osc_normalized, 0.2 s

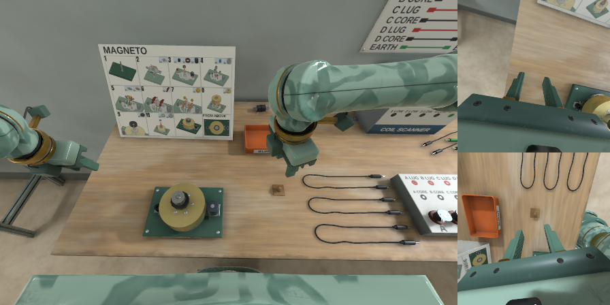R 370 -134 165, 4 -15 -99, -96 -26 0, 42. L 387 379 119, 26 0 -96, 0 -100 0, 38. Base. Head 0 55. Camera 141 0 537, 57 0 -82, 0 -100 0

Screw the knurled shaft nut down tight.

[0.064, -0.299, -0.044, -0.036, -0.016, 0.538, 0.23, 0.000, 0.000, 0.000, 0.000, 0.000, 0.000, 0.31, 0.000, 0.000, 0.000, 0.000, 0.000]
